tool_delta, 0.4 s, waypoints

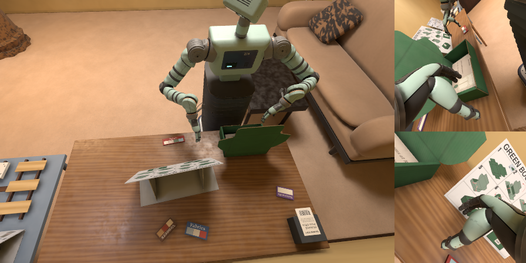R 11 904 563, 1 100 -1, 24 -1 -97, 71, tips 13 -2 104, 18 81 106, 3 81 105. L 444 866 663, 0 100 -1, 88 1 47, 75, tips 13 5 104, 18 -83 106, 3 -83 106. Base. Camera 1769, 1 84 54, 100 -2 0

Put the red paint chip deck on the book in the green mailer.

R367451528501499499501t500500500i500500500m500500500 L500500500500500500499t500500500i500500500m500499500 B500500500
